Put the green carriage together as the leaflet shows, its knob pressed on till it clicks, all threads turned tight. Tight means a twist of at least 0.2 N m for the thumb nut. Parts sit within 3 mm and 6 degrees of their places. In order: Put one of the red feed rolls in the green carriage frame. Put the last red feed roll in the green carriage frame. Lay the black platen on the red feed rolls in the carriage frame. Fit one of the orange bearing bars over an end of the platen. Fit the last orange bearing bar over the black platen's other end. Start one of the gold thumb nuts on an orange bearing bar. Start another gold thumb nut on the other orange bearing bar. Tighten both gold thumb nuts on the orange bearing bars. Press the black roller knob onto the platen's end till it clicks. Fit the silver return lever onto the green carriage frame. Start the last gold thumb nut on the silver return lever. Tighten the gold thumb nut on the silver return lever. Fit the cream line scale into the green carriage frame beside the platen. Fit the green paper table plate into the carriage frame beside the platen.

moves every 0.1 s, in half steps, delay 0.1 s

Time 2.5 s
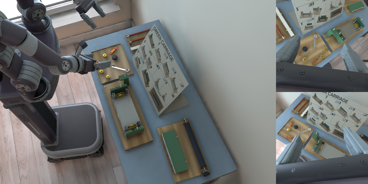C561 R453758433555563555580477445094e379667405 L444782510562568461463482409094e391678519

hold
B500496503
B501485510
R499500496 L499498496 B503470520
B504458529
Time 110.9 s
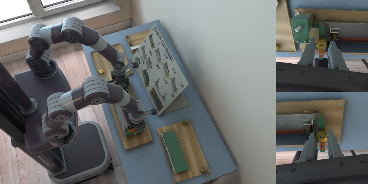C561 R491840385499600501548501412020e454725377 L469837447500600499520500402031e424729452

R464456613518462501519 L452424567524464498500
R465478630523454502500 L447436586532452495500
R470480633525452502505 L445444592535446490500
R469480631526452500500 L441446593536444484500
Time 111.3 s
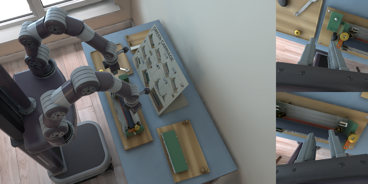C561 R484830409497599512571511430034e446719383 L459822462501598517547515413031e412718454

R465478630528454497500 L437446596537444478500
R461476632528454495500 L435448598535442470500e431470510
R464476634530456495500e494506525 L435450596533442464500e441466510
R466478634530458495500e495514543 L442458589528446463500
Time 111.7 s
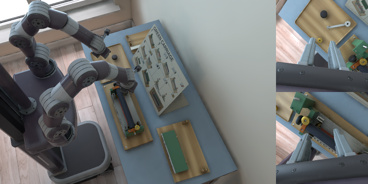C561 R476826437492595529590519462052e443720392 L446811483507591542582519446031e396711456

R465480632529458493500 L448468580524450463500
R465488632531460493500 L460478562517460471500
R465502628533462490500 L470484539513472480500
R467532617531466491500 L483492519508486488500
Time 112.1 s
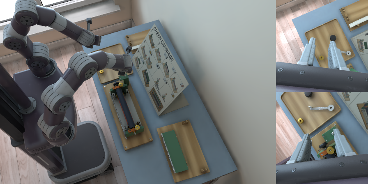C561 R469823466485588545598519495052e441725403 L436805499511581557597503478031e384708457

R472560608529472491500
R473574602527474491500
R474576600527476489500 L500498498
R475572593527478489500
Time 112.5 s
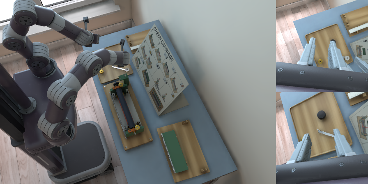C561 R462836490479579557597512520052e443740416 L434805500511580560598500481031e382708457

R475564581525482490500
R480548560519486491500
R488532538513492494500
R495514519
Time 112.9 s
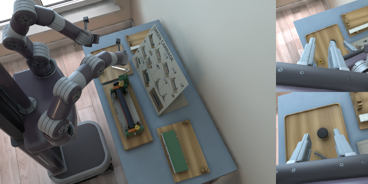C561 R458849506476572565594502533052e443760425 L434805501511580560598500481031e382708457

R499504504
hold
hold
hold
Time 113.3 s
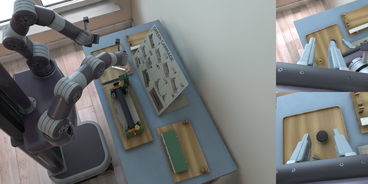C561 R457850508476571566594500534052e443763426 L434805500511580560598500482031e382708457

hold
R499498496 L499498496
hold
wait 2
R493510507
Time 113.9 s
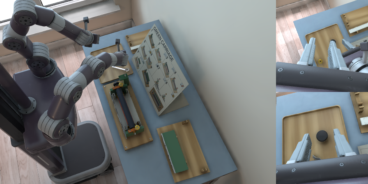C561 R457850508476571566594500534052e443763426 L434805500511580560598500481031e382708457

R487524518
R486538523 L500498498
R488546522
R492540512
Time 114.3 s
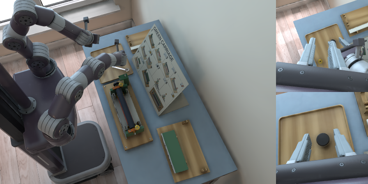C561 R455857512476571566594501534052e442769429 L435805500511580560598500481031e382708457

R496524503
R498512498
R498506498
hold
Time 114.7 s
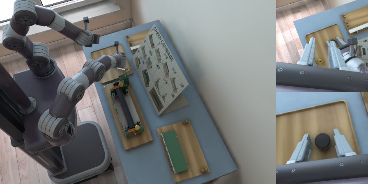C561 R454862513476571566594501534052e442775430 L435805500511580560598500481031e382708457

R500498498500498500500
R500498498500498500460
R500498498500500500460
R500496498502500500466
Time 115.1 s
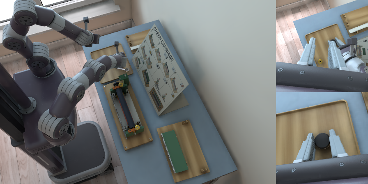C561 R454863513475571566594501534034e442776430 L435805500511580560598500482031e382708457

hold
hold
hold
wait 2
R500474498
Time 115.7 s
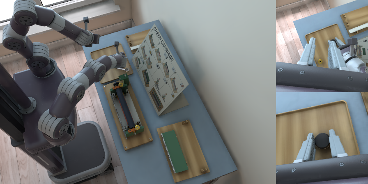C561 R454862513475570566594500534034e442776430 L435805500511580560598500482031e382708457

R500448498
R498424498
R498410498
R498404498
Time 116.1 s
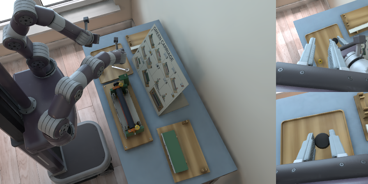C561 R454850513476570567594500534034e441767429 L435805500511580560598500482031e382708457

R500404498
R500408498
R498418498
R498434500
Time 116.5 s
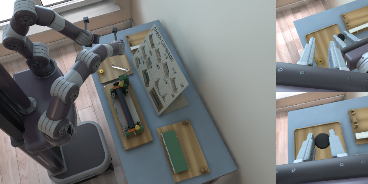C561 R455830513476570567594500534034e440752426 L435805500511580560598500482031e382708457

R498454498
R500474498
hold
hold
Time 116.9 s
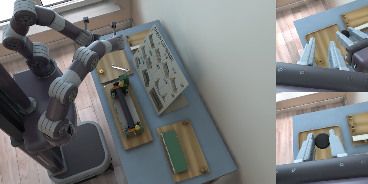C561 R455822513475571566594500534034e439745424 L435805500511580560598500482031e382708457

hold
B500496500
B500485500
R499496494 B499470500
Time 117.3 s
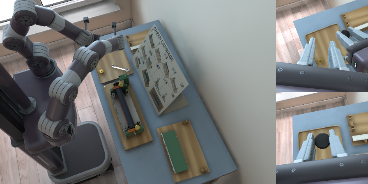C561 R455823513475571566594500534034e439745424 L435805500511580559598500481031e383708456

B499456500
B499448500
L501496492 B499445500
B499447500
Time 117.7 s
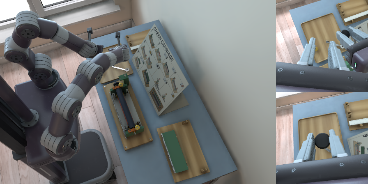C561 R462822493475570567594500534034e444745407 L442804480511579560598500481031e388708440

B499454500
B499466500
B499482500
hold
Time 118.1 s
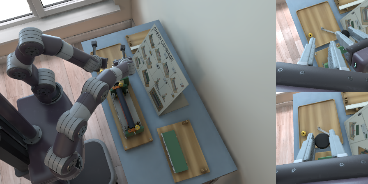C561 R467822475475570567594500534034e451745388 L447804462511579560598500482031e394708421

hold
hold
hold
hold
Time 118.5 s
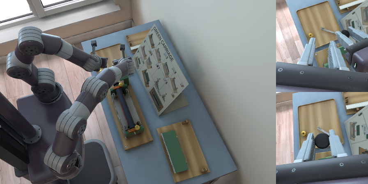C561 R467823477475571566594500535034e451745387 L447805464511580559598500482031e395708420

hold
hold
hold
hold
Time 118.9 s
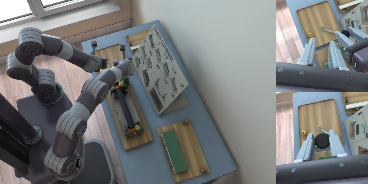C561 R467822476475571566594500534034e451745387 L447805463511580560598500481031e395708419

hold
R504498463492514515500 L489506518502492500500
R510498427483532531500e506486485 L479516544502484500500e531498517
R516500400477546542500e504490475 L470524566502476500500e550498530
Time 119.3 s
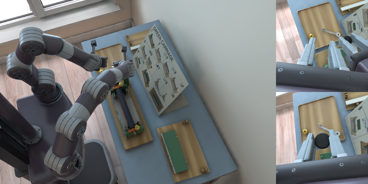C561 R468822471475571566596509527034e451744386 L446806467509579560599500486031e395708420

R518502379472556551500e503488467 L463532579502470500500e556506543
R519504371471560556500e504486463 L460534588502468500500e549518553
R519506371471564558500 L458534590502468500500
R518508375473566557500 L461532582502472500500
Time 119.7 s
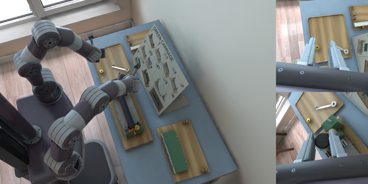C561 R473823446473574562587547482034e453737373 L438813485495579561600500508031e406710429

R518508379473566555500 L467528570500478500500
R519508381475566555500 L474520553500484500500
R519508385477568555500 L482512536502488500500
R518508388479570554500 L491504518
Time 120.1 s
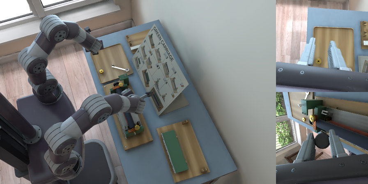C561 R477825421474574562540567437034e456730360 L432819499486580558597501523031e411715440

R518506390481572554500
R518506391485572553500 L498498498500500500500
R519508395487572553500
R519512397489572553500
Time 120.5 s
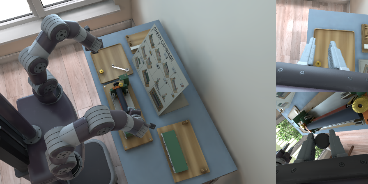C561 R482827397479572566474561425034e460727347 L431820501485580558597501525031e412716442

R518518402493572552500
R517534410494568548500
R517548418495560541500
R512544437497546531500
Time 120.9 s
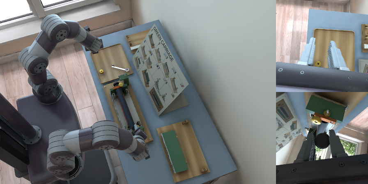C561 R487833377488569571422537450034e466728334 L431820501485580559597500524031e412716442

R508532460499532520500
R501516480500518510500
R499504492
hold
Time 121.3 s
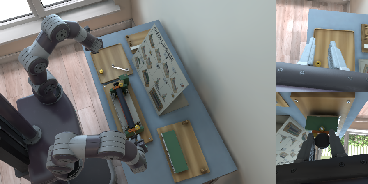C561 R488839370493568573409526467034e471734327 L431820501485580559597501524031e412716442

L498498498
R500502500e514500502 Le500500498
R503512504e523510502
R505526505e529522505 Le500500498
